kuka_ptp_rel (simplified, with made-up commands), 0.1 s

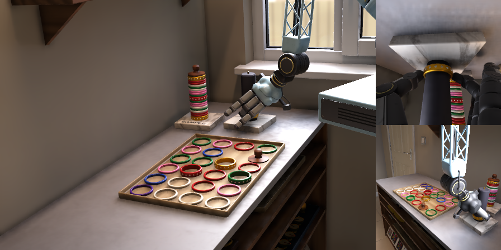R joints 11 44 7 132 -15 -38 -95, 698 1 58, 67 15 -72, -21 98 0, 63, tips 0 -45 170, 30 111 169, 0 41 171, -30 107 171. Torso joints 524. Camera -699 1263 671, 78 -54 -33, -59 -80 -8

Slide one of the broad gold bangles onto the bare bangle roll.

PTP_REL {A1 -0.11, A2 -0.11, A3 0.15, A4 0.15, A5 0.92, A6 0.00, A7 -0.76}
GRIP(48.1)
SET_thumb({thumb_x 0.0, thumb_y -2.9, thumb_z 0.5})
SET_middle({middle_x 0.0, middle_y 3.9, middle_z 1.0})
SET_ring({ring_x 0.0, ring_y -2.0, ring_z 2.0})
SET_torso({t1 -1.0})
